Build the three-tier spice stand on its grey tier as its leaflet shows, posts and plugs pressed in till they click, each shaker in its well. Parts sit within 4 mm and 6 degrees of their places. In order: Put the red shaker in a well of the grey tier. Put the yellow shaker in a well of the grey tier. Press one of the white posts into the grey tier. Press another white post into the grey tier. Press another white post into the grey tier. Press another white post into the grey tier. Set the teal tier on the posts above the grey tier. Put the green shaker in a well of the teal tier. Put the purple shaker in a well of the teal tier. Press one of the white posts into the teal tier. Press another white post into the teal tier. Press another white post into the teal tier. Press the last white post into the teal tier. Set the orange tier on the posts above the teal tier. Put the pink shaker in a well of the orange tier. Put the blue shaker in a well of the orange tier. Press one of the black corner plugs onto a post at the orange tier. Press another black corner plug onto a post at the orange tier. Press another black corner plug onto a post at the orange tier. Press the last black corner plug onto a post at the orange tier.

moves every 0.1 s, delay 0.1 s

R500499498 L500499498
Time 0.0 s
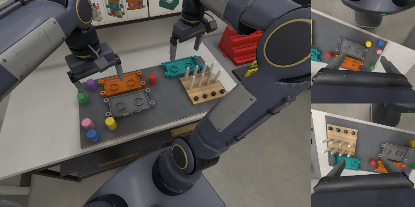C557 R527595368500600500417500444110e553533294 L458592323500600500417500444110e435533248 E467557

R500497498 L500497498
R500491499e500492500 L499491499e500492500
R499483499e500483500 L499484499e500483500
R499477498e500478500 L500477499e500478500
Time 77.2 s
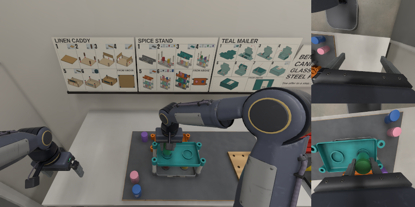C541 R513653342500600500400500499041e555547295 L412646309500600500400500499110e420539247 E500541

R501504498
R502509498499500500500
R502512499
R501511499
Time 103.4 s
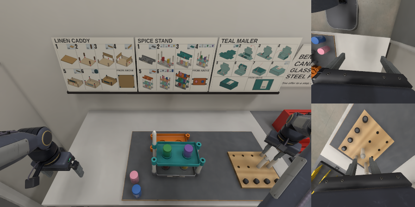C541 R636664340500600500428500570037e595560291 L412646309500600500400500499110e420539247 E500541

R498530497
R500534498
R500531498500501499500
R500523499
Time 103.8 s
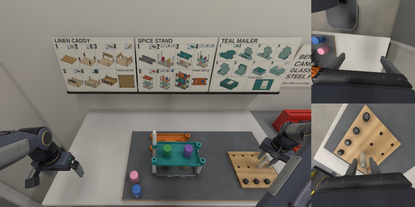C541 R635677339500600500428500570037e597565295 L412646309500600500400500499110e420539247 E500541

R499511499
hold
hold
R500499499500500500463
hold
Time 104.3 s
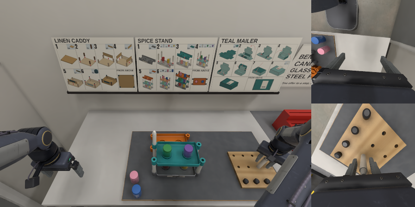C541 R635682339500600500429500570037e598568298 L412646309500600500400500499110e420539247 E500541

hold
hold
hold
hold
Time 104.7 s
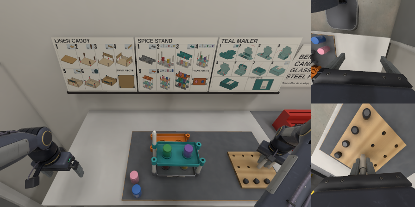C541 R635682339500600500429500570018e598568298 L412646309500600500400500499110e420539247 E500541

R500497499
R499487499
R496476499
R485467498e489478484
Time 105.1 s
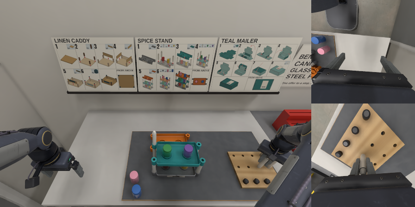C541 R635679339500600500429500570018e598567297 L412646309500600500400500499110e420539247 E500541

R472462498e483472481
R461463497
R455467497
R453470497
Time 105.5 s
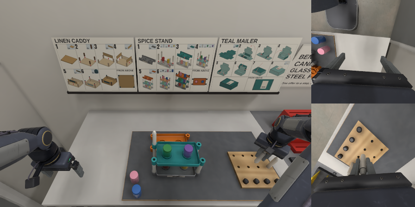C541 R623664339501600500429500570018e591556289 L412646309500600500400500499110e420539248 E500541

R451471497
R450473496
R449475496
R449476496
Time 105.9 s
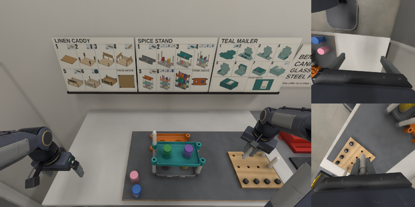C541 R602652337501600500429501570018e582546280 L412646309500600500400500499110e420539248 E500541

R448476496
R448478496
R448479496
R447480497
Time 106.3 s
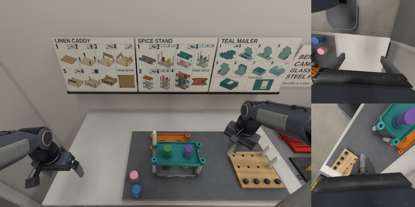C541 R580642336501600500429501571018e577541271 L412646309500600500400500499110e420539248 E500541

R447480496
R447482496
R447483496
R446485496
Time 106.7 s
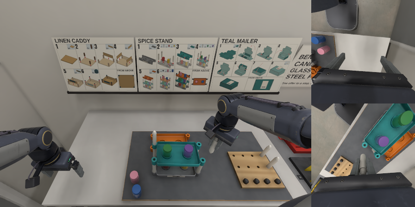C541 R557634335501600500429501571018e574539267 L412646309500600500400500499110e420539248 E500541

R447486496
R446488496
R445490496500499501500
R445493496
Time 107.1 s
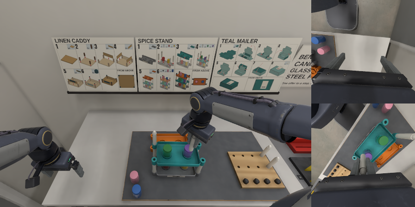C541 R534629333501600500429501570018e570539270 L412646309500600500400500499110e420539248 E500541

R445496496
R445503496
R446510496
R456521496
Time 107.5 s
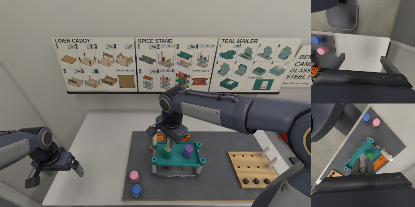C541 R510629332501600500429501570018e560539278 L412646309500600500400500499110e420539248 E500541

R466529497
R480529498
R492523498
R500512499
